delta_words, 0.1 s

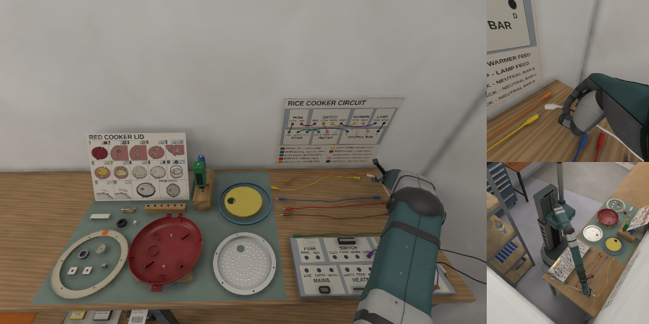R 605 734 715, -18 82 54, 94 -1 33, 0, tips 18 37 107, 19 51 108, 7 45 65. Base. Camera 805, 0 66 75, 100 0 0

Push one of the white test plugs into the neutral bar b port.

R left 45 up 9 away 8 tipnear 3 ccw 5 tipright 1t500504498i501495497m500500499 B500500500
